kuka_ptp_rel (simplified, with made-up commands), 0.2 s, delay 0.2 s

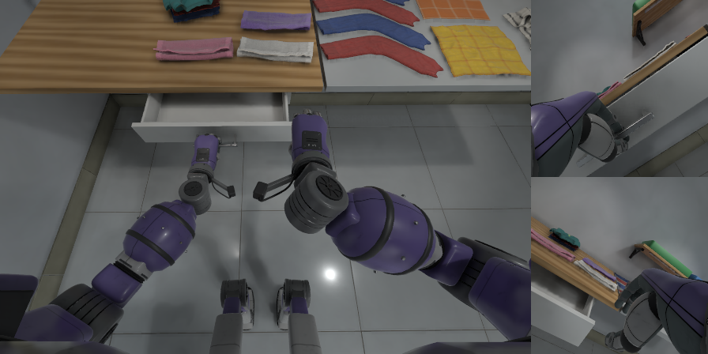R joints 42 32 -62 133 -36 -87 68, 436 -73 852, 50 -5 -87, 86 -8 50, 40, tips 15 20 125, 21 74 126, 4 74 125, -13 75 122. L joints 25 20 -30 87 -70 -27 94, 526 153 677, 61 0 -79, -79 0 -61, 0, tips 16 -43 123, 22 -53 126, 5 -47 124, -13 -48 122. Torso joints 406. Base. Head 0 66. Camera 156 0 1262, 41 0 -91, 0 -100 0

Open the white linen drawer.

R: PTP_REL {A1 0.04, A2 -0.02, A3 0.01, A4 0.06, A5 0.01, A6 -0.06, A7 -0.06}
R: GRIP(39.4)
L: PTP_REL {A1 -1.98, A2 0.56, A3 0.00, A4 1.86, A5 -0.96, A6 -0.68, A7 0.56}
L: SET_ring({ring_x 0.2, ring_y 1.7, ring_z -1.3})
